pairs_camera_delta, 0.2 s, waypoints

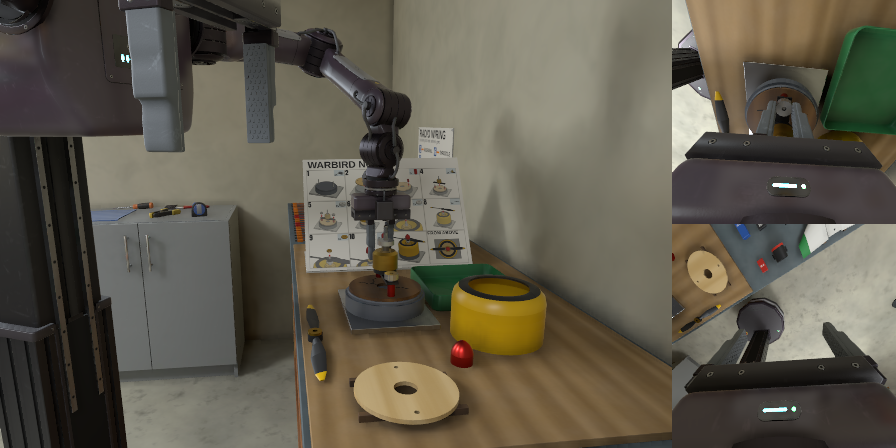R -78 -65 318, 1 98 21, -30 21 -93, 110. L 88 59 945, 0 98 21, 99 -3 11, 22. Base. Camera 374, -1 -98 -21

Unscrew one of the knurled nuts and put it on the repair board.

R: position x=+0 y=+0 z=+0 rotation rx=+0.0 ry=+0.0 rz=-0.1 | L: position x=+0 y=+0 z=+0 rotation rx=+0.1 ry=-28.8 rz=-6.6 grip=-13 | base forward=+0 left=+0 turn_left=+0.0
